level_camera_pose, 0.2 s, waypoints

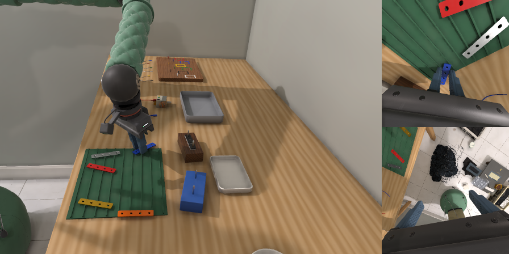R -465 230 584, 0 100 0, -66 0 -75, 110. L -105 478 721, 18 97 19, -73 1 68, 18. Camera 498, 4 49 87, 100 -8 0
R384557396500600500434500425110 L474620430518597519427501568018

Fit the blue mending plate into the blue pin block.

L474617430518597519426500568000
